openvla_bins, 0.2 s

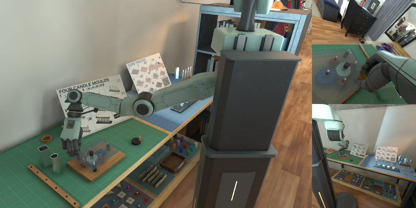R -388 228 1123, -4 88 48, -6 47 -88, 21, tips 19 35 149, 31 75 151, 8 75 150, -13 48 80. Base. Camera 821, 3 -88 -47

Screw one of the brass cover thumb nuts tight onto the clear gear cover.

128 128 128 128 133 131 7 130 142 123 127 122 126 128 123 125 128 128 126 128 128 128
